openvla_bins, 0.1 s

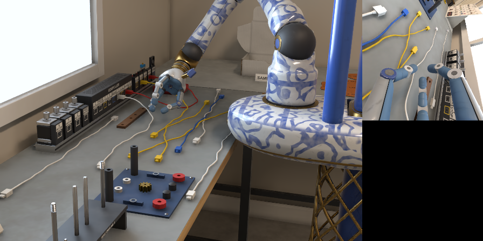R -71 -44 1631, -42 72 -55, -88 -47 6, 26, tips 0 -21 146, 18 10 146, -18 11 147. Base. Camera 527, 2 -95 -31

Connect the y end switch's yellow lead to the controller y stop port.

128 137 119 131 117 125 46 128 128 128 128 128 128 128 128 128 128 128 128
